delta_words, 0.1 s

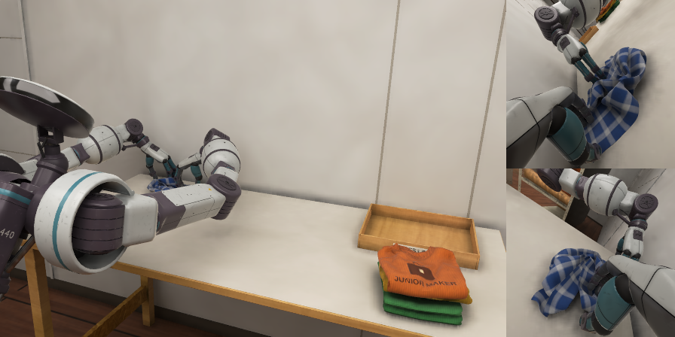R -258 663 1836, -3 100 2, -91 -4 40, 50, tips 22 23 153, 30 93 154, 6 93 155. L -397 664 1976, 10 97 21, -97 5 26, 45, tips 21 -25 153, 30 -91 155, 6 -91 154. Base. Camera 1487, 1 30 96, 100 -3 0

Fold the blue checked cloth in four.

R down 3 open 1t500500500i500500500m500500500 L down 3 open 1t500500500i500500500m500500500 B500500500
